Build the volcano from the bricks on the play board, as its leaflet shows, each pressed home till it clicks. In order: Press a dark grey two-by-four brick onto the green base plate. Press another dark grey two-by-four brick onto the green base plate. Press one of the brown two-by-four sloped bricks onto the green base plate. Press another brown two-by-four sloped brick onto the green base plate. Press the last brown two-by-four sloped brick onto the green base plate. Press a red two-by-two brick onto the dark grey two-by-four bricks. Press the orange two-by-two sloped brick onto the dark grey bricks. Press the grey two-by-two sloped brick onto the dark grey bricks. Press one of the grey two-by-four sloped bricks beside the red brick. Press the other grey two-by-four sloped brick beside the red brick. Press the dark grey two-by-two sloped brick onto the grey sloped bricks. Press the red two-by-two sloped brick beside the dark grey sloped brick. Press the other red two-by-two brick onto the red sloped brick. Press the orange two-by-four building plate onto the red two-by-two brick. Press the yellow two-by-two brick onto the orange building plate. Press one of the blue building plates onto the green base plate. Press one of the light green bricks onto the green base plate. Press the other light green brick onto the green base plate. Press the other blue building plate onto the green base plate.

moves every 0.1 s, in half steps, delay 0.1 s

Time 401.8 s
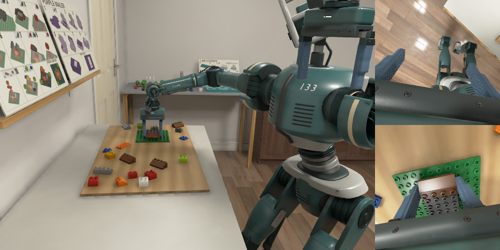C517 R462623592501600499401500489062e533553606 L565525395499600500454500589110e629505373

R500522500
R500530500
R501538502
R501540502
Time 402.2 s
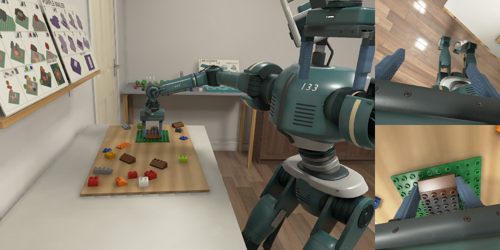C517 R462623592500600501401501489063e532552606 L566525394499600500454499589110e629505373

R501538502
R501526502
R501514502
R500512500
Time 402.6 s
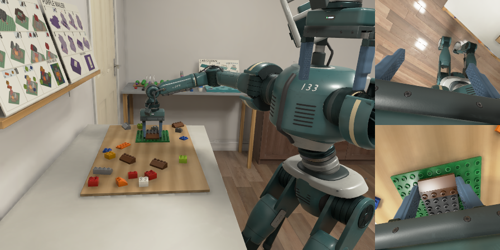C517 R462623592500600501401500489062e533552606 L565525394499600500454499589110e629505373

R500512500
hold
hold
R501496502
R501484502497500499500
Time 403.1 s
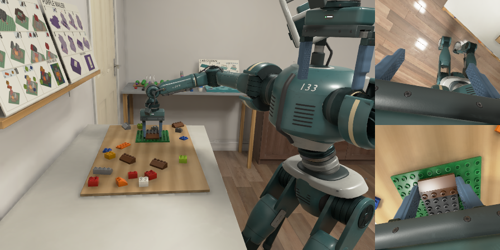C517 R462623592500600500401500489062e533552606 L565525394499600500454499589110e629505373

R500486500
R502500499
R500512500
R500516500
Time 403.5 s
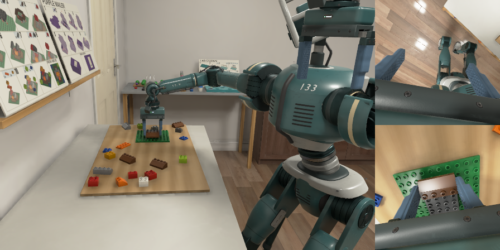C517 R462622592501600499401501489062e534552606 L565525395499600500454500589110e629505373

R500518500
R500520500
R500528500
R500536500
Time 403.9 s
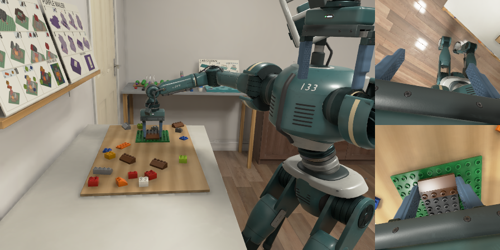C517 R462624592500600499401500489062e533552606 L565525394499600500454499589110e629505373

R500532500
R501530502
R500518500
R500506500
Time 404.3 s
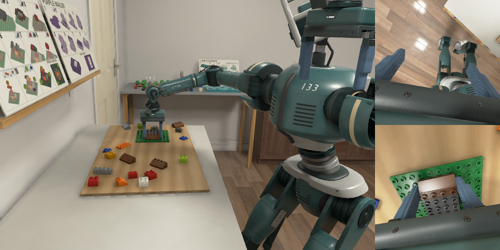C517 R462624592500600500401500489062e533552606 L566525394499600500454499589110e629505373

R500504500
hold
hold
hold
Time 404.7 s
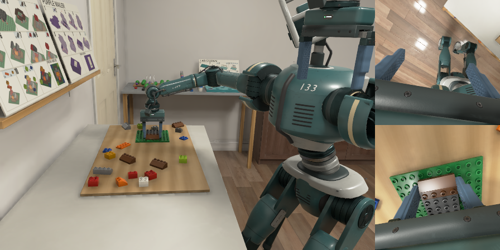C517 R462624592500600500401500489062e533552606 L565525394499600500454500589110e629505373

R500500500500500500500
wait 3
R500502500500500500510
R500502500500500500509
hold
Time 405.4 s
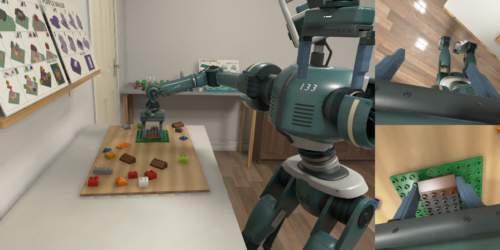C517 R462624592500600500401500489069e533552606 L565525395499600500454500589110e629505373

hold
R500498500
R500488500
R500474500
R499456498
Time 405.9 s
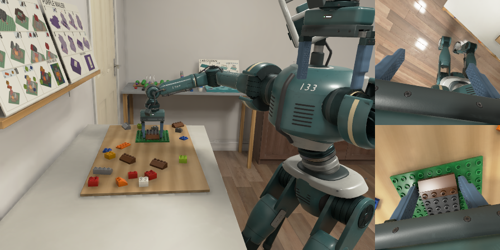C517 R462623592500600500401500489071e533552606 L565525395499600500454500589110e629505373

R497444492499502498500
R492452471499512498500
R483470444500520500506
R475488413500530500500
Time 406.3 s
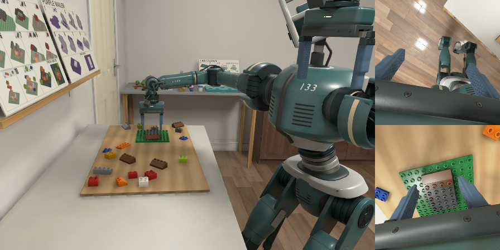C517 R461613590501600499400501493071e533552606 L565525395499600500454500589110e629505373

R469498390500538500500
R466504379500542500500
R465508377498544501500
R466514379498546501500
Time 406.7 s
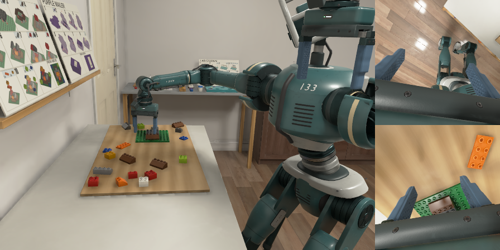C517 R454612565501600500403501523077e519550597 L565525395499600500454500589110e629505373

R466520379500546500500e432494430
R467524382500542500500e438494428
R470522392501538502500e444498428
R478518421501530502500
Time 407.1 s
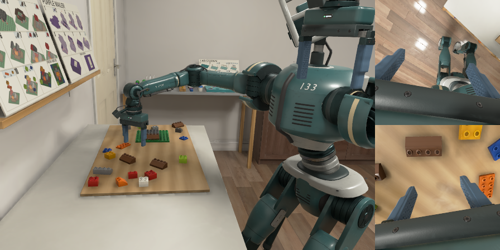C517 R448616542501600499413501549077e508550585 L565525395499600500454500589110e629505373

R485512448498520501500
R492506477
hold
R499500498500500500500
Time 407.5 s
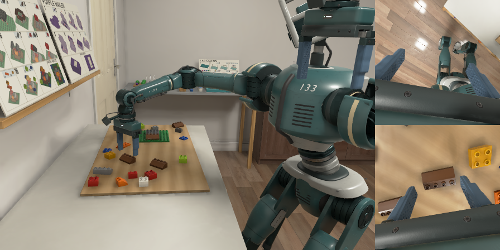C517 R444619530501600499422501563077e501550576 L565525395499600500454500589110e629505373

hold
R500500500
R499508503501500502500
R497518503503502501495
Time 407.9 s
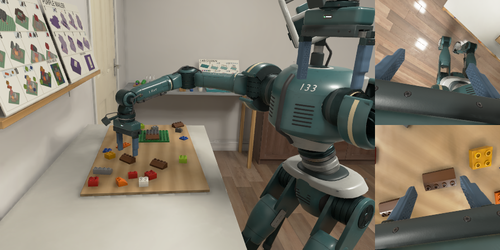C517 R444619530501600499422501563077e501550576 L565525395499600500454500589110e629505373

R497526503
R498530501
R501524502
R501514502501500502477
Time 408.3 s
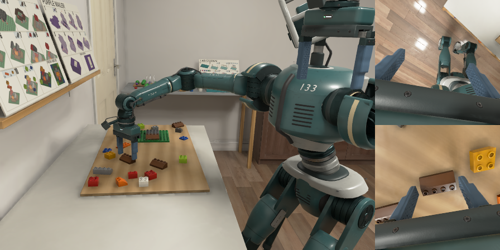C517 R444624530500600501423500563072e501552575 L565525395499600500454500589110e629505373

R500506500
R500502500
hold
hold
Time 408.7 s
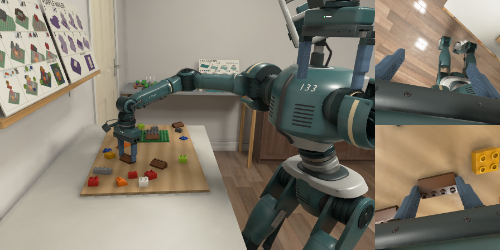C517 R444625530500600501423499564062e501552575 L565525395499600500454500589110e629505373

R500490500
R501474502
R500452513500504500500
R501440529500510500500
R503450558498520501500
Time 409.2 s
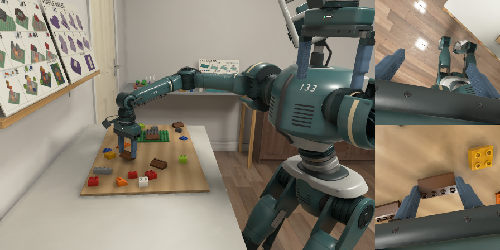C517 R444620531500600501423499564062e502551576 L565525395499600500454500589110e629505373

R505470589500528500500
R507486616499534498500
R508494626500538500500
R510498630500540500500
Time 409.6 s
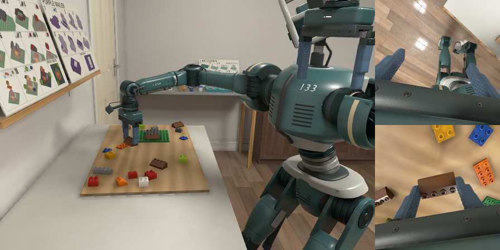C517 R445612549500600500437500578062e509549587 L565525395499600500454500589110e629505373

R509500628500538500500
R509500628502538499500
R510500630502540499500
R510506623500538500500
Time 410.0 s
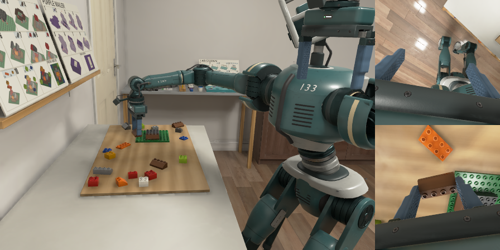C517 R447612576500600500462500593062e519551596 L565525395499600500454500589110e629505373

R508516613500534500500
R506522587503526501500
R503520554503516501500
R501512527
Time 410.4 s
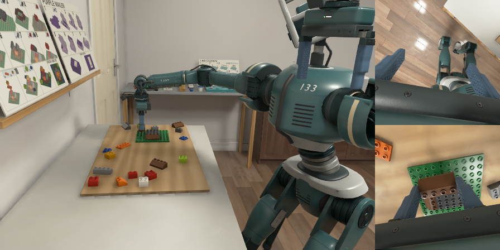C517 R449615600500600500486500599062e523552600 L565525395499600500454500589110e629505373

R501504508500502500500
hold
hold
hold
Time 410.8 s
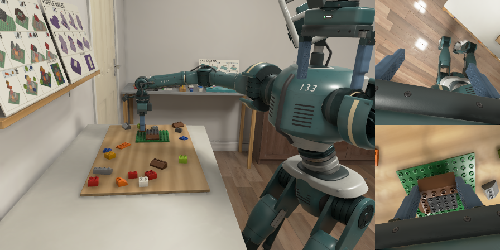C517 R449616603500600500490500599062e523552600 L565525395499600500454500589110e629505373

hold
hold
R497500499
hold
R499502498
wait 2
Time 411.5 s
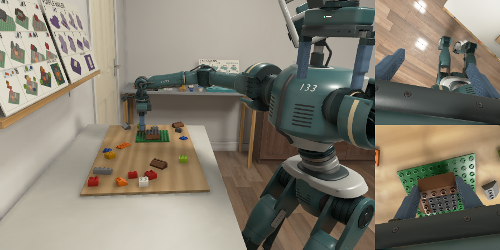C517 R449617603500600500490500599062e523552600 L565525395499600500454500589110e629505373

R501504502
R503512501
R503520501
R502526499
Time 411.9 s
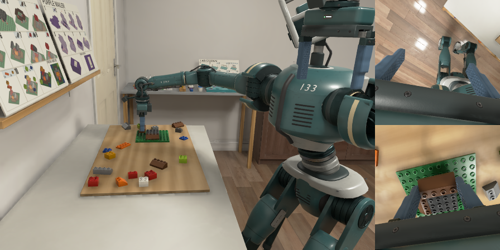C517 R449618603500600500490500599062e523552600 L565525395499600500454500589110e629505373

R502524499
R502522499
R500520500
R500522500
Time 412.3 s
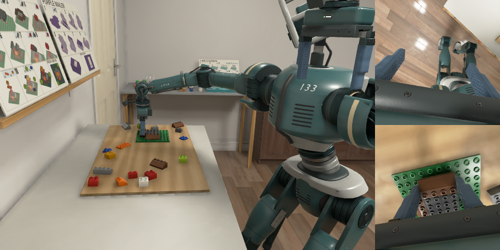C517 R449623603500600501490499599063e522553599 L565525395499600500454500589110e629505373

R500530500
R501536502
R501534502e492500496
R501532502e495500497
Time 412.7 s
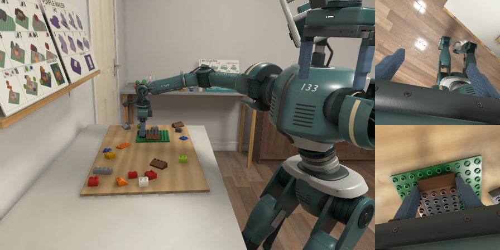C517 R449624603499600500490500599062e521553599 L566525394499600500454499589110e629505373

R500520500e501500502
R500508500e501502502
R500506500e499500503
hold
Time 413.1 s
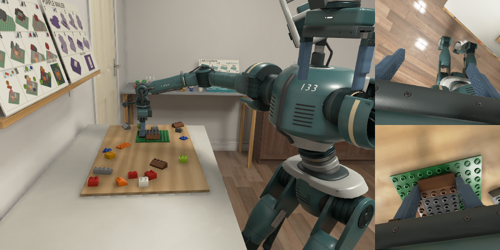C517 R449624603500600500490500599062e522552599 L565525394499600500454500589110e629505373

hold
hold
R500502500
hold
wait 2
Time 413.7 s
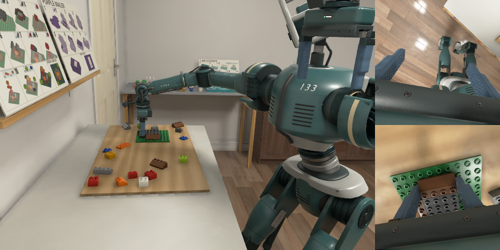C517 R449624603500600500490500599062e522552599 L565525395499600500454500589110e629505373

R500500500
hold
hold
hold
R500500500500500500510
R500500500500500500508
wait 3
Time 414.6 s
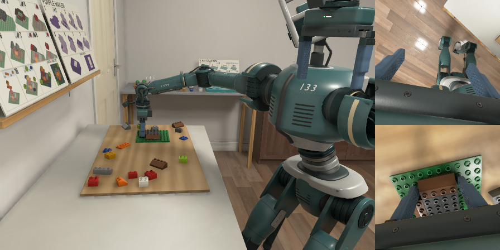C517 R449624603500600500490500599070e522552599 L565525395499600500454500589110e629505373

R500494500
R500482500
R498464501
R500450500
R506456506500504500500
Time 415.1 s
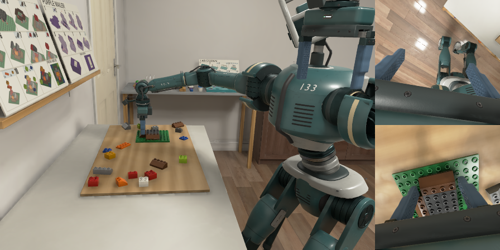C517 R449620603500600500490500599070e523552600 L565525395499600500454500589110e629505373

R517476520500512500507
R537492542500524500500
R560498566500538500500
R577502586500550500500
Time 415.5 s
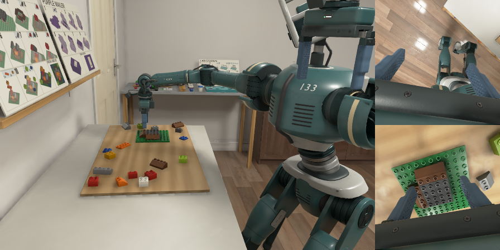C517 R455613609500600501502499600077e531552605 L565525395499600500454500589110e629505373

R589506595498556501500
R593510600498558501500e580510530
R593514602499558498500e573512522
R587516595499554498500e562508515
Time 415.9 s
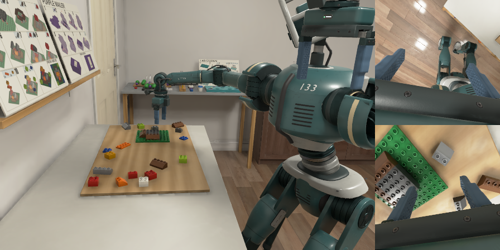C517 R471615627499600500538500592077e544553611 L565525395499600500454500589110e629505373

R582516588500552500500e551508513
R566514571500540500500
R544510549500526500500
R521504525502514499500
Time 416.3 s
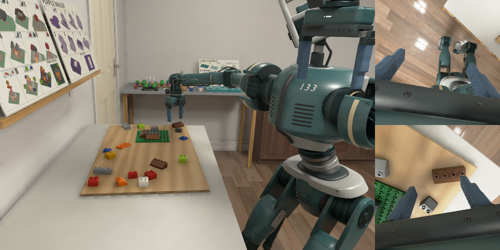C517 R488618646500600499569501572077e555555614 L565525395499600500454500589110e629505373

R507502508
hold
hold
R500502500500500500500
R499510498
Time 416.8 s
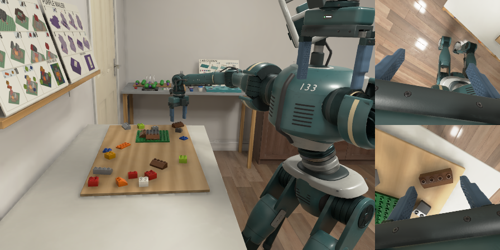C517 R491619649500600500573500568077e556555614 L565525395499600500454500589110e629505373

R499522498500502500495
R499530498
R500530500
R500520500
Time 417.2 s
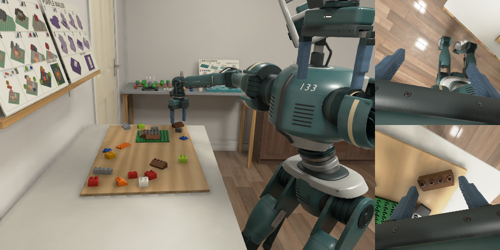C517 R491624648500600500574500567072e556555614 L565525395499600500454500589110e629505373

R500510500500500500477
R499504498
hold
hold
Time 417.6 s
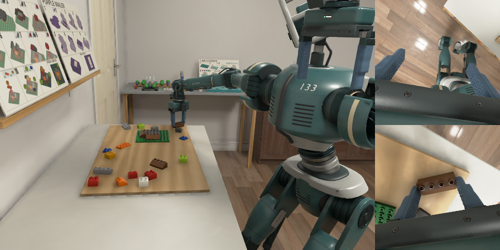C517 R491626648500600500574500567063e555555614 L565525395499600500454500589110e629505373

R499498498500498500500
R493482485500490500500
R485462467500480500500
R473440437500460500500e507498502
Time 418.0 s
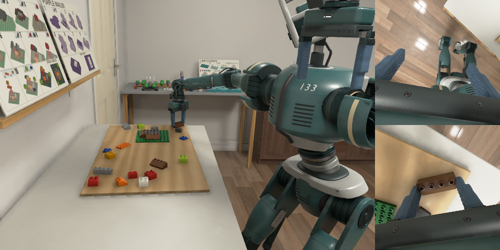C517 R490623646500600500571500571062e556554614 L565525395499600500454500589110e629505373

R463430409499444498500
R454450389499432498500
R452480381499428498500
R450508384498428501500
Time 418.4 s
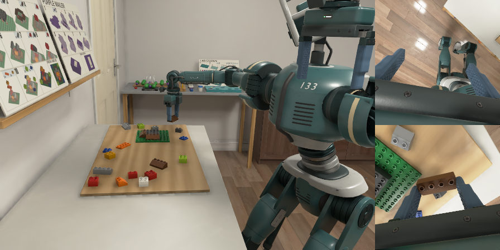C517 R483612630500600501541499591062e556553614 L565525395499600500454500589110e629505373

R457526396498436501500e461502492
R470530424497454499500e468506492
R482524451497470499500
R490512478500486500500
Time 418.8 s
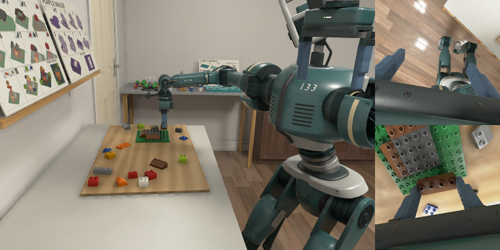C517 R474615608500600500496500600062e548553612 L565525394499600500454500589110e629505373

hold
R500500500
hold
hold
hold
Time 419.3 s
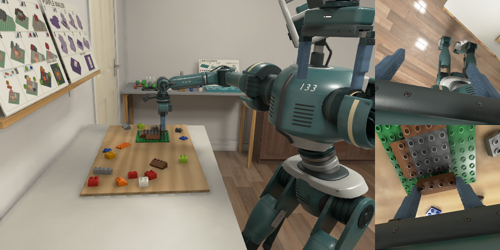C517 R473617605500600500490500599063e547553612 L565525395499600500454500589110e629505373

R501500502
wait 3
R500504500499500503500
R500508500
R500518500
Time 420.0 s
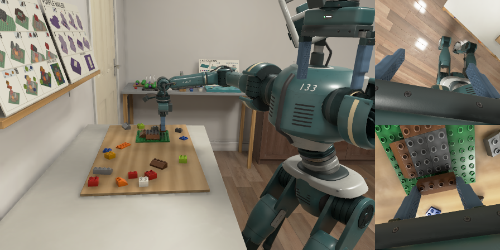C517 R473617605499600500490500600063e547553612 L565525395499600500454500589110e629505373

R498524501
R498524501
R500522500
R500520500
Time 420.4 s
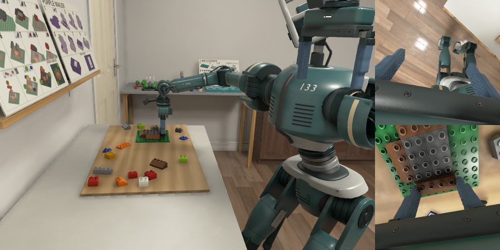C517 R473622605499600500490500599063e547553612 L565525395499600500454500589110e629505373

R500520500
R500530500
R500538500
hold
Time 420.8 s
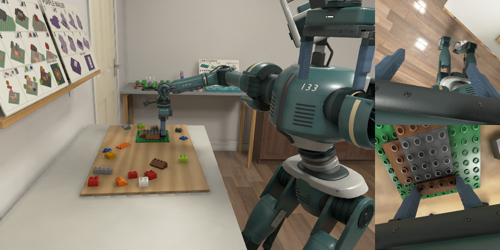C517 R473623605499600500490500600063e546552611 L566525394499600500454499589110e629505373

hold
R500526500
R500514500
R500510500
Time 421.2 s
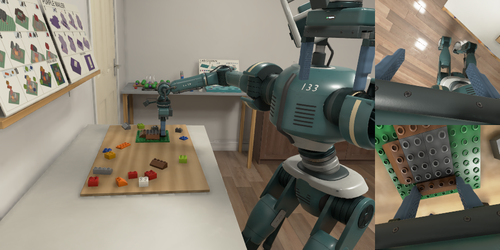C517 R473623605499600500490500600063e546553611 L566525394499600500454499589110e629505373

hold
hold
hold
R499496498500500500500
R499484498501500502500
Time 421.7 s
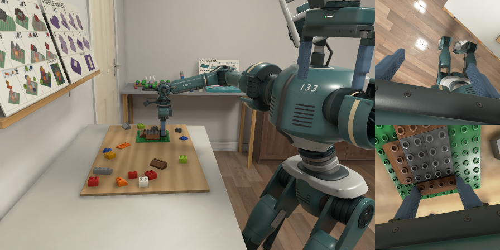C517 R473623605499600500490500600063e547553612 L565525394499600500454500589110e629505373

R499486498
R502500499
R500510500
R498516501
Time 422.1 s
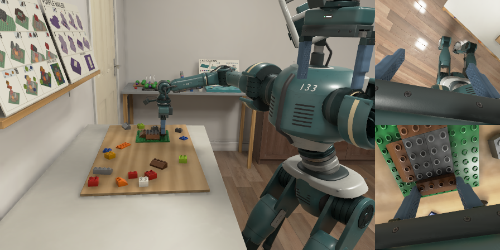C517 R473621605498600500490500600063e547552612 L565525395499600500454500589110e629505373

R500518500
R500520500
R500528500
R500534500
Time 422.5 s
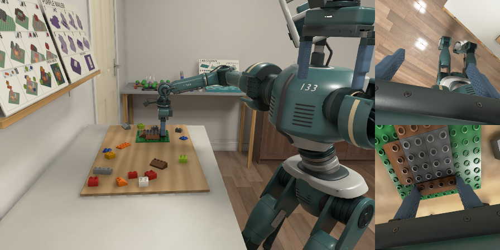C517 R473623605497600500490500600063e547552612 L565525394499600500454499589110e629505373

R502532499
R502530499e499510498
R502518499
R502506499
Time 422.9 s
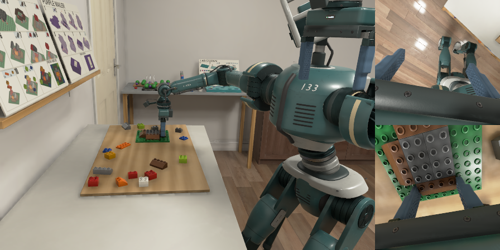C517 R473624605497600500490500600063e547553612 L565525394499600500454499589110e629505373

R502504499
hold
hold
R500502500
R500500500500500500500
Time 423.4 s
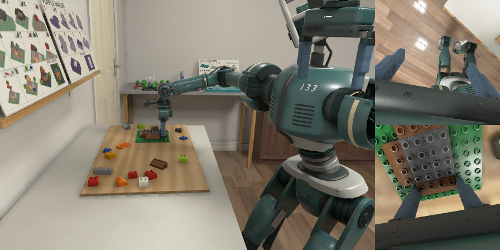C517 R473624605498600500490500600063e547553612 L565525395499600500454500589110e629505373

hold
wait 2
R500500500500500500510
R500500500500500500509
hold
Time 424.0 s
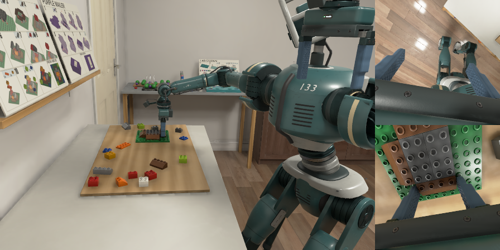C517 R473624605498600500490500600071e547553612 L565525395499600500454500589110e629505373

hold
hold
R500490500
R500478500499500498500
R500462500
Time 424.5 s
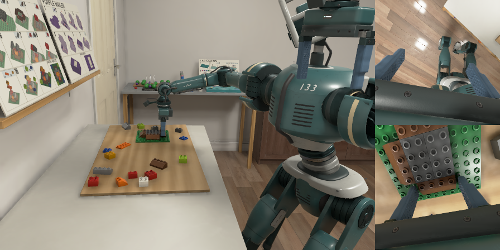C517 R473622605498600500490500600072e547553612 L565525395499600500454500589110e629505373

R499450498
R500460487500496500500
R501480472500492500506
R501494441500484500500
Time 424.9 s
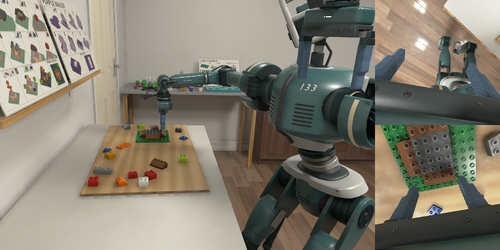C517 R473614602498600500487500599076e548553612 L565525395499600500454500589110e629505373

R502500411499474498500
R502500387499468498500
R504500374499464498500e463504485
R505502372499462498500
